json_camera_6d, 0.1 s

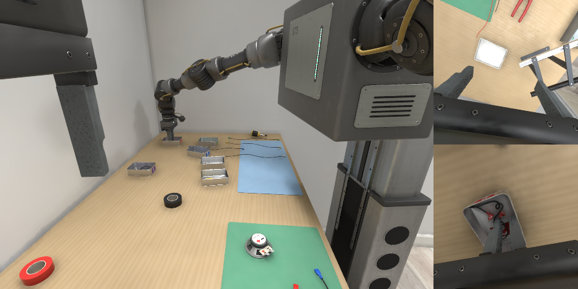R -248 -19 1207, 3 93 37, -21 36 -91, 14. L -103 36 130, 3 93 36, 3 36 -93, 110. Base. Camera 433, -3 -93 -36
{"right": {"position": [-0.248, -0.019, 1.207], "rotation": [0.977, 0.053, -0.204, -0.209, 0.363, -0.908], "gripper": 0.014}, "left": {"position": [-0.103, 0.036, 0.130], "rotation": [0.999, -0.035, 0.017, 0.029, 0.362, -0.932], "gripper": 0.110}, "base": [0.000, 0.000, 0.000]}

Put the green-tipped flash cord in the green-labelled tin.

{"right": {"position": [-0.249, -0.034, 1.203], "rotation": [0.995, 0.011, -0.100, -0.097, 0.366, -0.925], "gripper": 0.014}, "left": {"position": [-0.103, 0.036, 0.130], "rotation": [0.999, -0.035, 0.017, 0.029, 0.362, -0.932], "gripper": 0.110}, "base": [0.000, 0.000, 0.000]}
